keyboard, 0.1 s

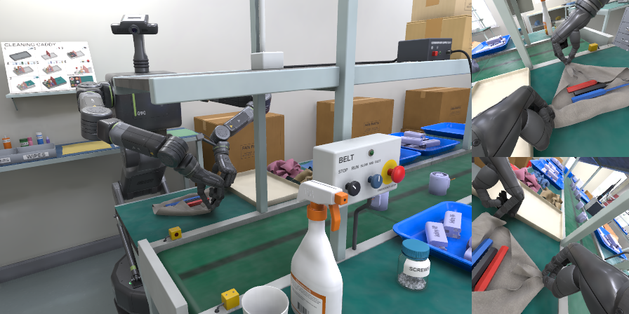R -94 424 959, 2 100 1, 95 -2 30, 0, tips 16 36 123, 23 47 124, 5 43 123, -10 43 56, -22 42 51. L -95 445 1150, -35 91 -21, -58 -4 81, 0, tips 21 -44 80, 18 -48 125, 6 -43 75, -10 -40 67, -22 -38 60. Base. Camera 461, -1 27 96, 100 5 0

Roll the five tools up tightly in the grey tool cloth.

L> a1 s1 k1 j1
